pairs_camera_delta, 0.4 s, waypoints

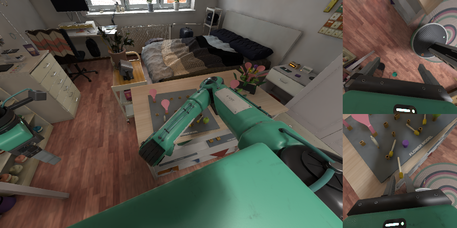R -26 149 599, 19 8 98, 94 27 -21, 26. L -386 106 350, -1 65 76, 82 44 -37, 110. Base. Camera 1443, 1 -65 -76

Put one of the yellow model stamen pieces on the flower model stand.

R: position x=-1 y=+2 z=+1 rotation rx=-0.3 ry=-0.2 rz=+0.0 | L: position x=+0 y=+0 z=+0 | base forward=+0 left=+0 turn_left=+0.0
